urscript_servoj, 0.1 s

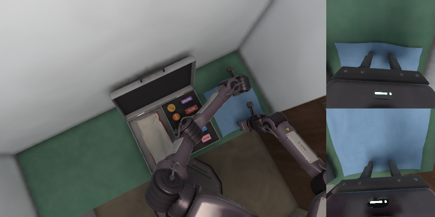R joints 66 14 -98 69 -57 -18 90, 507 -8 819, 12 13 -98, 76 -65 0, 46. L joints 41 2 -25 41 -30 -73 98, 630 138 815, 11 13 -98, 76 -65 0, 46. Torso joints 829. Base. Camera 168 279 2110, 16 8 -98, 47 -88 0
servoj([1.1487, 0.2454, -1.7180, 1.2045, -0.9988, -0.3057, 1.5786]) # right
rq_move(149) # right
servoj([0.7232, 0.0348, -0.4444, 0.7171, -0.5295, -1.2726, 1.7165]) # left
rq_move(148) # left
set_torso([0.829])
set_base([0.000, 0.000, 0.0000])

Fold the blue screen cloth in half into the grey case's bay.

servoj([1.1456, 0.2409, -1.7196, 1.1963, -0.9949, -0.3050, 1.5746]) # right
servoj([0.7289, 0.0326, -0.4475, 0.7030, -0.5235, -1.2656, 1.7121]) # left
